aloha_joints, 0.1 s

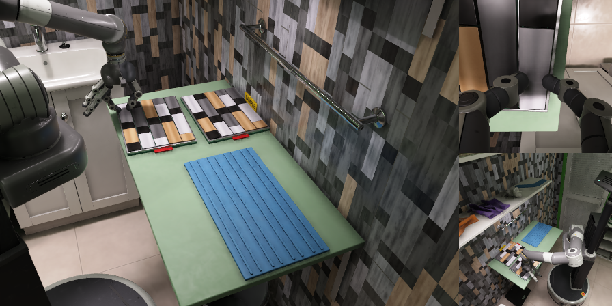R joints -86 73 -71 110 57 80 164, 482 290 45, 0 0 -100, -90 44 0, 16, tips 0 -21 176, 30 124 157, 0 18 178, -30 124 157. Torso joints 824. Base. Camera -162 -827 818, 58 53 -62, 70 -72 3
[-1.500, 1.282, -1.243, 1.915, 1.000, 1.388, 2.871, 0.11, 0.000, -0.021, 0.176, 0.030, 0.124, 0.157, 0.000, 0.018, 0.178, -0.030, 0.124, 0.157, 0.824, 0.000, 0.000, 0.000]

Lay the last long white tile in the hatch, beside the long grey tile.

[-1.491, 1.252, -1.258, 1.943, 0.975, 1.390, 2.838, 0.04, 0.000, -0.016, 0.176, 0.030, 0.125, 0.157, 0.000, 0.012, 0.178, -0.030, 0.124, 0.157, 0.824, 0.000, 0.000, 0.000]
